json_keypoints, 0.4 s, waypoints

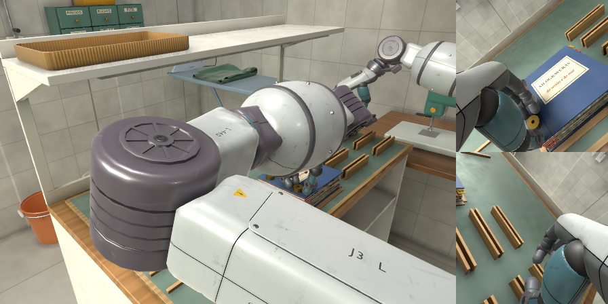R 928 -432 126, 0 0 -100, 75 66 0, 14, tips 24 34 133, 26 82 135, 9 54 93. L 733 -10 88, 0 -1 -100, -100 0 0, 28, tips 22 -34 153, 33 -82 154, 9 -82 155. Base. Camera 236 527 519, 76 -49 -43, -55 -83 -2
{"right": {"points": [927.2, -431.8, 246.0, 915.2, -442.9, 125.9, 940.3, -420.6, 126.0], "thumb": [24.3, 34.2, 133.0], "index": [25.7, 82.0, 135.3], "middle": [8.5, 54.3, 92.8]}, "left": {"points": [733.3, -8.2, 208.1, 708.9, -9.6, 88.2, 757.3, -9.5, 88.1], "thumb": [21.8, -33.5, 153.2], "index": [33.4, -82.1, 154.3], "middle": [9.2, -82.3, 154.7]}, "base": [0.0, 0.0, 0.000]}

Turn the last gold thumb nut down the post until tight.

{"right": {"points": [927.7, -432.0, 245.4, 915.6, -443.2, 125.3, 940.8, -420.8, 125.4], "thumb": [24.6, 34.4, 133.3], "index": [25.6, 81.9, 135.3], "middle": [8.5, 54.3, 92.9]}, "left": {"points": [733.7, -10.6, 207.3, 717.4, -28.2, 87.3, 749.6, 7.6, 87.3], "thumb": [21.8, -33.2, 153.5], "index": [33.4, -82.2, 154.3], "middle": [9.3, -82.0, 154.7]}}
